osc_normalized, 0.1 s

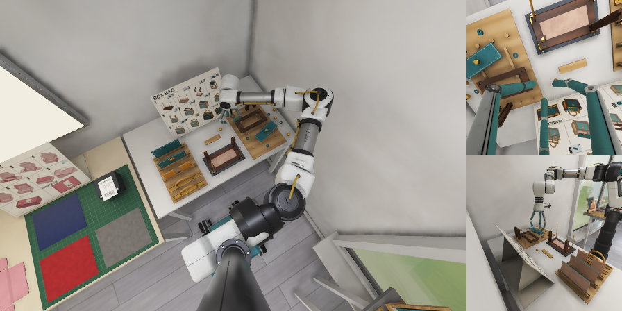R 561 -314 160, 4 1 -100, 74 67 4, 40, tips 0 -26 200, 23 13 199, -23 13 200. Base. Camera 27 -37 1153, 31 -18 -93, -50 -87 0

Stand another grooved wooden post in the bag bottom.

[0.056, -0.116, -0.009, -0.002, 0.003, -0.109, 0.54, 0.000, 0.000, 0.000, 0.000, 0.000, 0.000, 0.000, 0.000, 0.000, 0.000, 0.000, 0.000]
